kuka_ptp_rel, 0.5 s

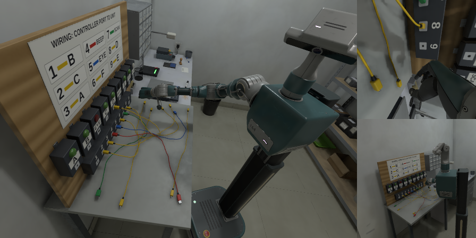R joints -11 53 14 84 7 -47 -1, 433 -678 853, -10 -73 -68, 99 -14 0, 16, tips 16 25 125, 15 68 126, 7 43 74, -10 40 66, -22 39 59. Torso joints 731. Base. Camera 610 337 1562, -32 -69 -65, -94 30 15

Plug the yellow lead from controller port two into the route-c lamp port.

PTP_REL {A1 3.17, A2 -2.63, A3 -1.45, A4 -2.71, A5 -4.70, A6 -0.90, A7 2.16}
GRIP(16.0)
